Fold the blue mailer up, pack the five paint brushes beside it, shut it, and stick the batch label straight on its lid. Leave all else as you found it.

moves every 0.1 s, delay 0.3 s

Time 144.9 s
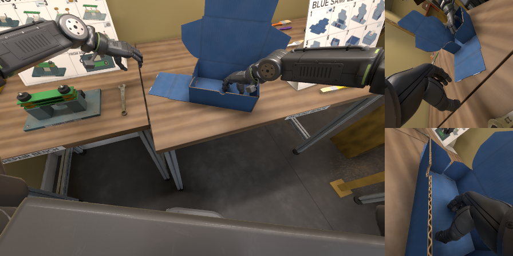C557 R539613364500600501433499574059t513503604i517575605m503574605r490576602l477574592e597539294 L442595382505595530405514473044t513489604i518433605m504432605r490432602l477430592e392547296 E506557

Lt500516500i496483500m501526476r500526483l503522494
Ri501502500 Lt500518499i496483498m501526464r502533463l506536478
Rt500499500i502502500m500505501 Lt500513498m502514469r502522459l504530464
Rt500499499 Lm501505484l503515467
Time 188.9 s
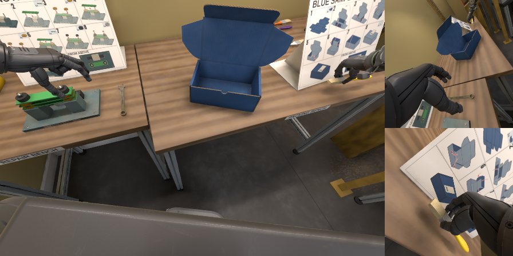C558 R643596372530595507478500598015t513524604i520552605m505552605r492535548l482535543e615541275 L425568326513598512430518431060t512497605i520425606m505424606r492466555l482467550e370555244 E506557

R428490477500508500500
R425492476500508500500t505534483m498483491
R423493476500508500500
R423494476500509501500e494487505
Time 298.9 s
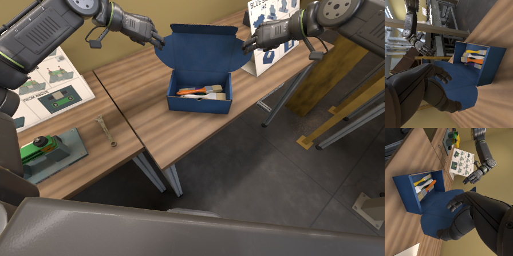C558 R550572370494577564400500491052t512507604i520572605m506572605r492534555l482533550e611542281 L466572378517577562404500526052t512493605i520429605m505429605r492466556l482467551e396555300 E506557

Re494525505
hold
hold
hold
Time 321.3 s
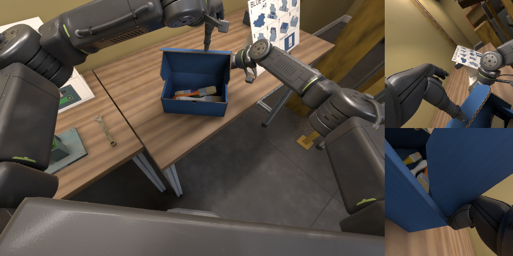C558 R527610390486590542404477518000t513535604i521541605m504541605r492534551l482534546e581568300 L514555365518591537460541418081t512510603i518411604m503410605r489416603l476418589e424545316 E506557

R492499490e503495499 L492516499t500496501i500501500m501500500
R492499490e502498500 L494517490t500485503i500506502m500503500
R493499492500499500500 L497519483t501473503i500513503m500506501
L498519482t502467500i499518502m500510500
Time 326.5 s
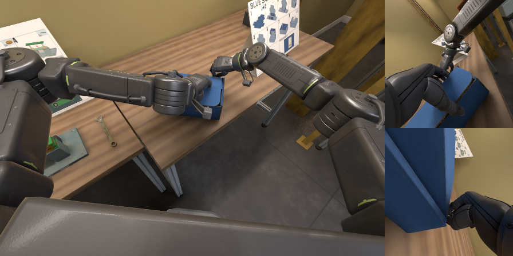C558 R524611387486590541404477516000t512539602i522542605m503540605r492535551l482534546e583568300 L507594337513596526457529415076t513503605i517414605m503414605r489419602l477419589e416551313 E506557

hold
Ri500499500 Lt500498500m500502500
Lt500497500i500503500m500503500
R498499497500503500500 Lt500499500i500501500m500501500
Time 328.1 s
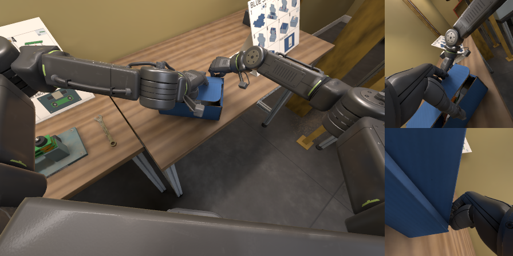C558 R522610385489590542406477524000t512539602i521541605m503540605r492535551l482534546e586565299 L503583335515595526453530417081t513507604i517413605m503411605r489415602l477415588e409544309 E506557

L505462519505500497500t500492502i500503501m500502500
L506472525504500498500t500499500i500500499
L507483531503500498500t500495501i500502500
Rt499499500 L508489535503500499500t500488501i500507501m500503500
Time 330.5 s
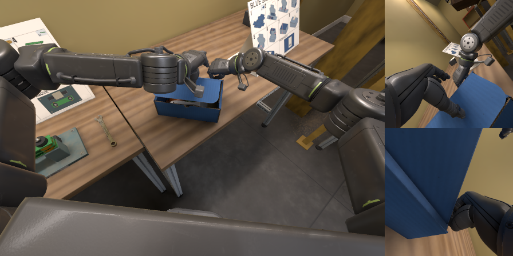C558 R521611383488590542405477522000t512538601i521540605m503540605r492535551l482534546e587566298 L505581350521590539457544421076t513507604i517420607m504417605r489415602l477416588e410549310 E506557

L501513513t498493501
Lt498491502
Lt497490502
Lt497490502
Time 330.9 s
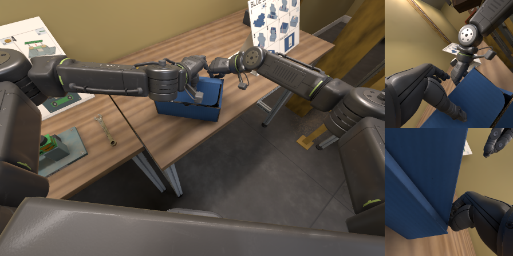C558 R521610383488590542405477522000t512538601i521540605m504540605r492535551l482534546e587565299 L506587355523587543459549423080t514511603i517420607m504417605r489415602l477416588e411553310 E506557

Lt497489502
Lt497489502
Lt498489502
Ri500501500m499501501
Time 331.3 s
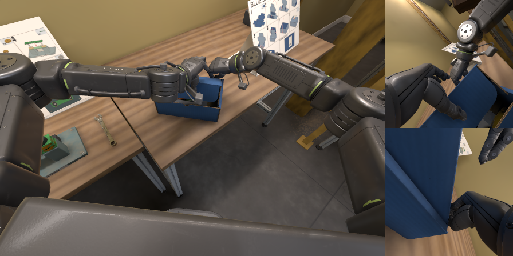C558 R521610383488590542405477522000t512538601i521540605m504541605r492535551l482534546e587565299 L506588356523587544459550424077t513508603i517420607m504417605r489415602l477416588e411554310 E506557

Lt499490502
hold
Rt499499500
Lt500492502
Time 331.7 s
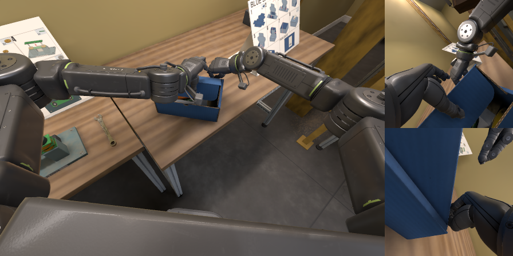C558 R521610383488590542405477522000t512538601i521540605m504541605r492535551l482534546e587565299 L506588356523587544459550424074t512505604i517420607m504417605r489415602l477416588e411554310 E506557

Ri501502501
R499500497t499500500 L500502500500501500500
R499499494501502499500 L498509497499502501500
R498500491501504499500 L496516495496504502500t501499500m500504500r500504500l500501501
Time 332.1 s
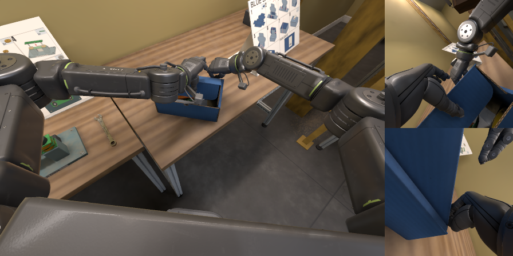C558 R521610383488590542405477522000t511537601i520539605m503541605r492535551l482534546e587565299 L506588356523587544459550424074t512504605i517420607m504417605r489415602l477416588e411554310 E506557

L496519494494503503500t501502499i500498498l500502501
R499500494500502500500 L497517494492502504500t500504499i500502499m500505500r500505500l500503501
L499514495492500505500t500498500i500498499m499500500l500503501
L500510496492500505500t499491502m500501500e507492504
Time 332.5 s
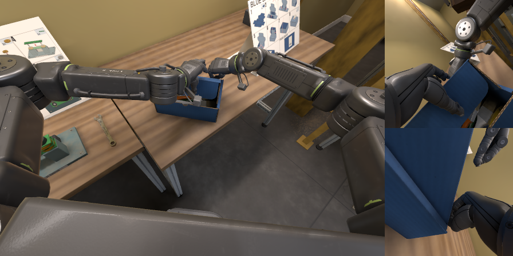C558 R521610382490590542406478524000t512538601i521540605m503541605r492535551l482534546e588564298 L505591355523588542456548424071t512502605i517419607m504417605r489416602l476416588e410554309 E506557

L500508497492500505500
Rm501500500 L500506498491500505500t499492502i501500500
R499500498 L500506498491500505500
L500505499492500505500i501501500
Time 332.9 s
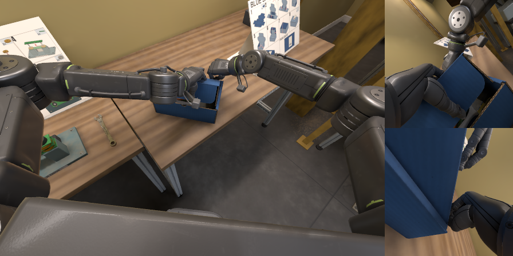C558 R521610381490590542406478526000t512538601i521541605m503541605r492535551l482534546e589563298 L505597353519592533453538420074t513506604i517419606m503420605r489421602l477422591e410554310 E506557

hold
Ri500499500
hold
hold
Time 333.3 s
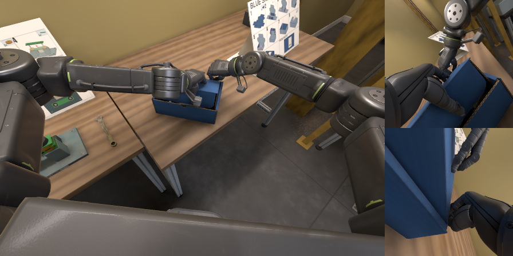C558 R521611381490590542406478526000t512538601i521541605m504541605r492535551l482534546e589564298 L504599352514596524452528417071t513503605i517418606m504420605r489421602l477423591e412552311 E506557

Ri500501500 L498503498497502502500
L496502496496503502500t499496501
L494502494496504503500i500502501
L494501494496504503500t498497500i500502500l500498499
L494501494496503503500t499498500i500502500m500502500l500499500
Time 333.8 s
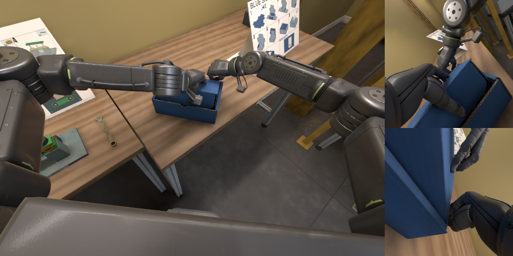C558 R521611381490590542406478526000t512537601i521540605m504541605r492535551l482534546e589564298 L504599352513597522451526417072t514503605i517418606m504420605r489421602l477423591e412551311 E506557

L494501494496502502500t499500500i500502500m500501500r500499500
Rt498499500i500499500 L495501494t500501500i500502501m500501500r500498500
L496501494498501501500t499501500i500503501m500501500r500497500l500498499
L497501495498501502500t500502499i500503501m500500501r500497500l500497499
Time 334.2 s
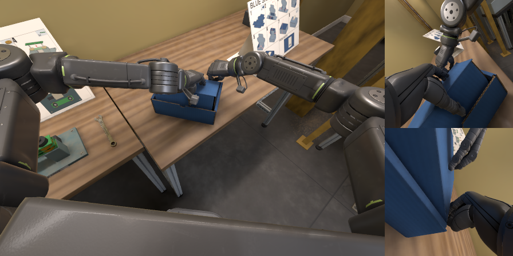C558 R521611381490590542406478526000t512538601i521541605m504541605r492535551l482534546e589564298 L502599350511598518447521418077t515504605i517414605m504416605r489421602l477423591e410549310 E506557

L497502495i500503501m500500501r500497500
Ri499499500 L497506494i500504501
L497511494499500500500
Ri499499500 L497516494t500501500i500506502
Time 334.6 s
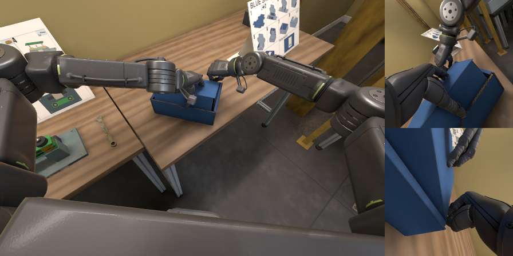C558 R521611381490590543406478526000t512537601i521541605m504541605r492535551l482534546e589564298 L501599349510598516445519418080t514505605i517412605m504413605r489418602l477420590e410549310 E506557

Ri499499500 L498519495i500506501m500503500e500509500
L498518496i500506501e503506501
L499514498i500506501m500504500e502505501
Li500506501
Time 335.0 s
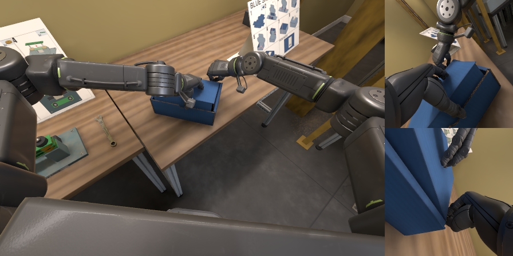C558 R521611381490590543406478526000t512537601i521541605m504541605r492535551l482534546e589564298 L500603347510598515445518418081t514507604i517413605m504412605r489416602l477419589e409551309 E506557

Li500508502m500504501
Li500510502m500505501
Li500512502m500505502
Li500513502m500506502
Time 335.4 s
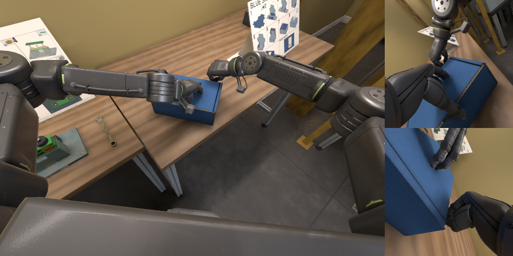C558 R521610381490590543406478526000t512537601i520541605m504541605r492535551l482534546e589564298 L500606347511598516445519419081t514507604i517416605m504412604r489416602l477419589e409552310 E506557

Rm499501500 Li500515502
L499506498
hold
Lm500505501
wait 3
Ri500499500 Lm500506501
Rm501500500
R501494500t499499500m500501500 L498500497
R503481501t499494501i501504501m500505501r500500502l500500501 L497485493
R508467503499501501500t499487501i501510501m500511501r500499503l500499503e504482501 L491470489t499494500i500506501m500507501r500504500l500504502
R513455504496504503500t499485501i500512500m501514501r500498503l500499503 L478460485499502501500t499489500i500503499m500508500r500510500l500509502
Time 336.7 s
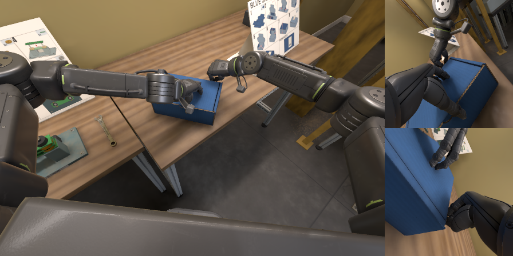C558 R521610381490590543406478526000t511537601i520540605m503541605r492535551l482534546e589564298 L500606347511598517446520419079t514507604i517419606m503414605r489416602l477419589e409552309 E506557

R520447505492509507500t500490501i500512501m501510500r500499503l500499503 L464460483500504501500t499488500i500500498m500511499r500512500l500511502
R527439507487515512500i499506500 L450464481500506501500t499489500i500502498m500511499r500512500l500511501
R532434509483520516500t501499502 L441468481500507500500t499488500i500506499m500512500r500512500l500505500
R536431510480523518500t501500501 L437469481499508500500t500488500i500510500m500510500r500510500l500505500
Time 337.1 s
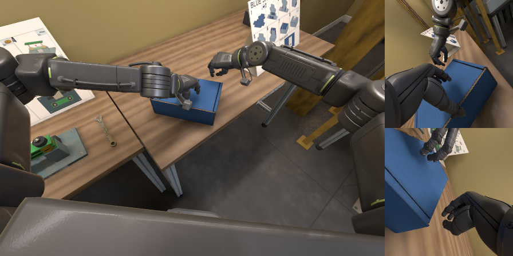C558 R524599382489591540407476529014t510525602i521550605m504553606r492533554l482533549e591556297 L496596343510598515445518419062t513499605i517428607m504423606r489423602l477426591e402546304 E506557

R537431509481523521500t501501501m501499500e506472495 L436470480499508500500t500490500i500505500m500505500r500505500l500505500
R537433508486523525500t501501500e511476492 L436470480499508500500t500497500i500505500m500504500r500503500l500504500
R538435507491523529500 L436470480500507500500i500501500m499500500
R537437507494523531500t501501500i500501499m500499499 L436470480500507500500t500495499i500506499m500503500
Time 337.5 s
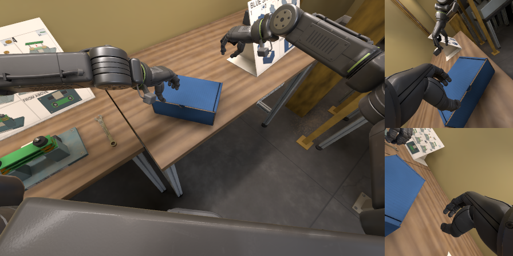C558 R533580385481594527420469551020t511522604i520554606m504556606r492533555l482532550e594550296 L479587338511598514439518423040t513488605i517434605m504436605r489436602l477433592e388543290 E506557

R537438507495522532500t501501501i500501500 L436470480500508501500t500499500i500501500m500501500r500501500
R536438507495522532500i500501500 L436470480500508501500t500494499i500503500m500502500
R531446505496519529500e512488488 L436470480500508500500t500501500i500499500m500499500
R520466503497513519500e507491492 L435470479499508500500e497517460
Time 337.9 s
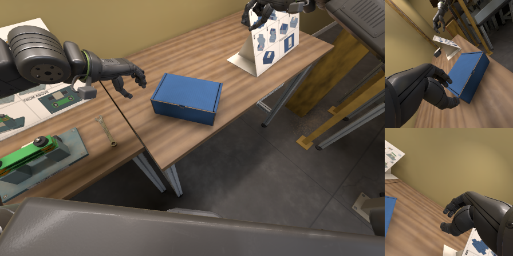C558 R545557388458588522449457575019t512523604i520554605m505555606r492533555l482532550e599543292 L457577332512598513433518428032t513483605i517438605m503438605r489438602l477437592e374545266 E506557

L443473482499507500500m500499500
L463482488
hold
R501500499 L496497498500501501500
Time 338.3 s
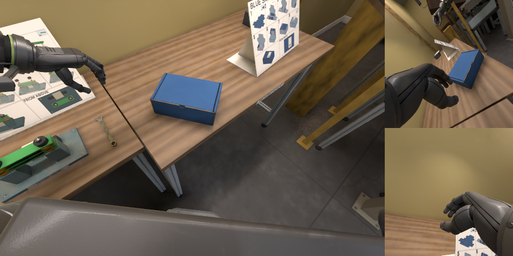C558 R556537391436571530485450585018t512524605i520555606m505554605r492533555l482532550e604539288 L432566325514598512426518436029t513481604i517440605m503439605r489439602l477437592e370552245 E506557

hold
hold
hold
hold
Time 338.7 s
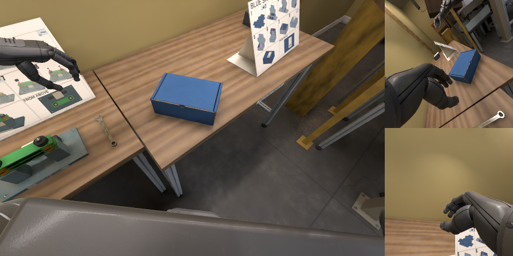C558 R556537391435570531487450586018t512524605i520555606m505554605r492533555l482532550e604539288 L425563323514598511424518438030t513482604i517439605m503439605r489439602l477437592e371553244 E506557

L500500499 B500499500
B502497501
B505492503
B507487505
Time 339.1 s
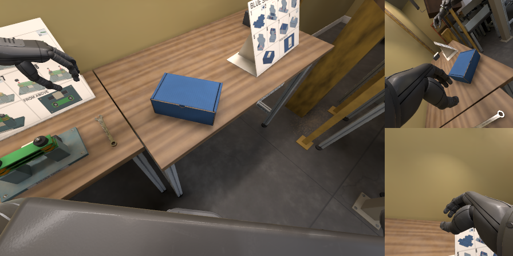C558 R556537391436570531486450586018t512524605i520555606m505554605r492533555l482532550e604539288 L425562323514598511424518438030t513482604i517439605m503439605r489439602l477437592e371553244 E506557

B510482507
R503500499 B512477508
B515472510
B517468512
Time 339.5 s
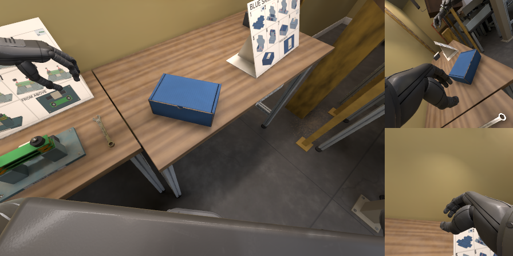C558 R556537391436570531486450586018t512524605i520555606m505554605r492533555l482532550e605539288 L425563323514598511424518438030t513482604i517439605m503439605r489439602l477437592e371553244 E506557

B520465514
B522461515
B524457516
B526453518
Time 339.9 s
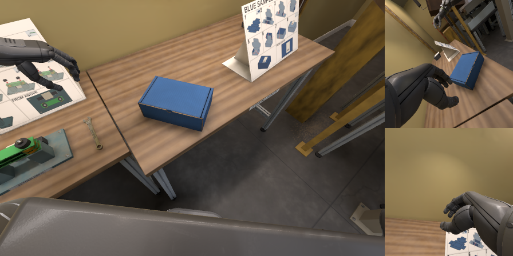C558 R556537391436570531486450586018t512524605i520555606m505554605r492533555l482532550e603539287 L425563323514598511424518438030t513482604i517439605m503439605r489439602l477437592e369553244 E506557

B528450519
B530447520
B532444521
B533442522
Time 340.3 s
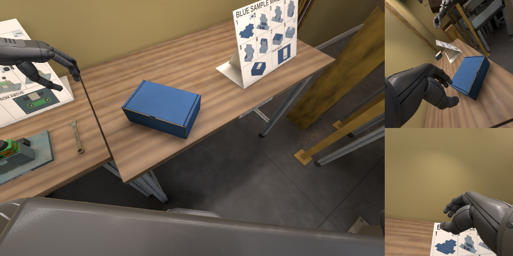C558 R556537391436570531486450586018t512524605i520555606m505554605r492533555l482532550e604539288 L425563323514598511424518438030t513482604i517439605m503439605r489439602l477437592e371553244 E506557

B533440522
B534438523
B536437524
B536436524
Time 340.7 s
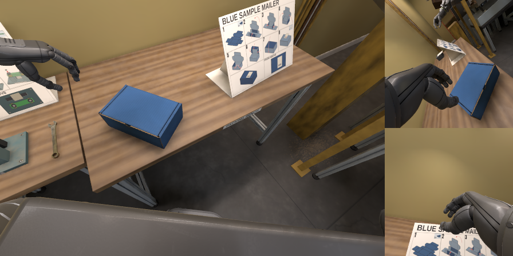C558 R556537391436570531486450586018t512524605i520555606m505554605r492533555l482532550e601539286 L425563323514598511424518438030t513482604i517439605m503439605r489439602l477437592e367553244 E506557

B536436524
B537436525
B537436525
B536436524
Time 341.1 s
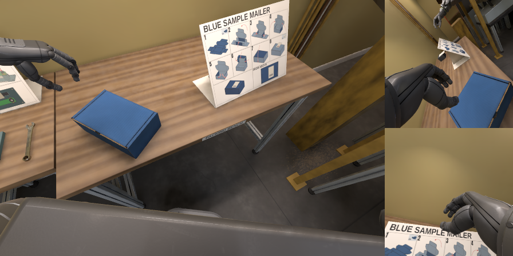C558 R556537391436570531486450586018t512524605i520555606m505554605r492533555l482532550e601539286 L425563323513598511424518438030t513482604i517439605m503439605r489439602l477437592e367553244 E506557

B535437523
B535438523
B534440523
B533442522
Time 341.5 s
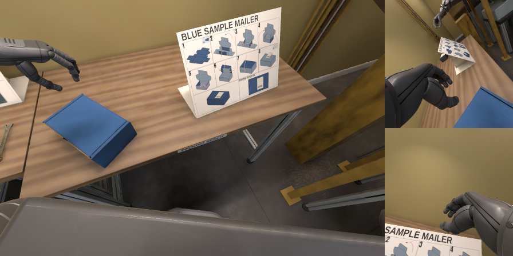C558 R556537391436570531486450586018t512524605i520555606m505554605r492533555l482532550e604539288 L425563323513598511424518438030t513482604i517439605m503439605r489439602l477437592e370553244 E506557

B531444521
B530446520
B528449519
B527453518
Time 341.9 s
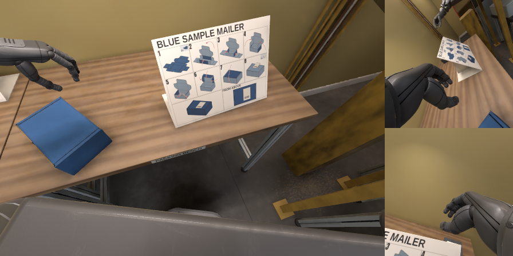C558 R556537391435570531486450586018t512524605i520555606m505554605r492533555l482532550e604539288 L425563323513598511424518438030t513482604i517439605m503439605r489439602l477437592e370553244 E506557

B525457517
B522460515
B520464513
B518468512
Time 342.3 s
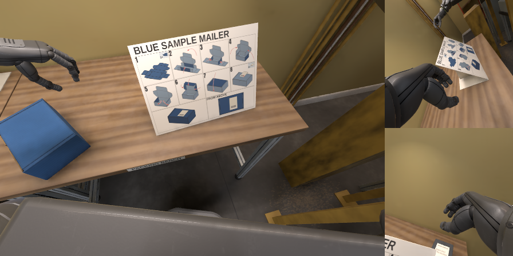C558 R556537391435570531486450586018t512524605i520555606m505554605r492533555l482532550e601539286 L425562323513598511424518438030t513482604i517439605m503439605r489439602l477437592e367553243 E506557

B515472511
B512477509
B510482507
B508486505
